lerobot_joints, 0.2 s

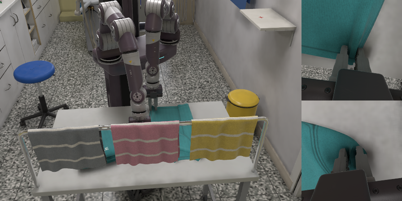R joints 10 24 63 70 -61 8 81, 480 -288 818, 29 -17 -94, -51 -86 0, 18. L joints -52 47 14 113 -70 2 91, 286 -83 815, 8 -5 -100, -51 -86 0, 17. Torso joints 724. Base. Camera 1277 -783 1696, -68 47 -57, 57 82 -1
{"right_j1.pos": 9.5, "right_j2.pos": 23.8, "right_j3.pos": 63.4, "right_j4.pos": 70.4, "right_j5.pos": -61.1, "right_j6.pos": 8.0, "right_j7.pos": 80.8, "right_grip.pos": 19, "left_j1.pos": -51.6, "left_j2.pos": 46.7, "left_j3.pos": 14.1, "left_j4.pos": 113.4, "left_j5.pos": -69.7, "left_j6.pos": 2.2, "left_j7.pos": 90.7, "left_grip.pos": 18, "t1.pos": 724.1, "forward.pos": 0.0, "left.pos": 0.0, "turn_left.pos": 0.0}

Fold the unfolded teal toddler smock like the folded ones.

{"right_j1.pos": 9.2, "right_j2.pos": 24.4, "right_j3.pos": 63.0, "right_j4.pos": 70.3, "right_j5.pos": -60.7, "right_j6.pos": 7.8, "right_j7.pos": 80.8, "right_grip.pos": 17, "left_j1.pos": -51.2, "left_j2.pos": 45.9, "left_j3.pos": 16.0, "left_j4.pos": 112.3, "left_j5.pos": -70.3, "left_j6.pos": 1.9, "left_j7.pos": 90.9, "left_grip.pos": 16, "t1.pos": 723.6, "forward.pos": -0.1, "left.pos": 0.1, "turn_left.pos": 0.0}
